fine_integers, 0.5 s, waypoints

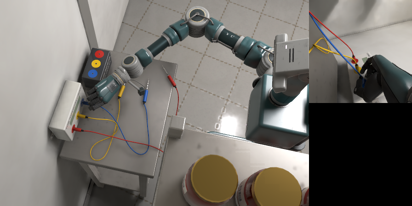R 705 98 97, 72 42 -56, -3 82 58, 7, tips 18 31 106, 18 63 108, 7 44 74, -10 40 66, -21 39 59. Base. Camera 392 529 1211, 6 -41 -91, -98 -22 3
70537,9752,9657,2684,22451,7270,715,1806,3101,10619,1804,6274,10800,664,4357,7355,-1019,4049,6623,-2136,3897,5914,0,0,0

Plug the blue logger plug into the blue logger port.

70528,9765,9678,2654,22378,7261,0,1754,3495,10604,1827,5971,10787,663,4362,7371,-1019,3947,6624,-2128,3897,5981,13,-4,-1
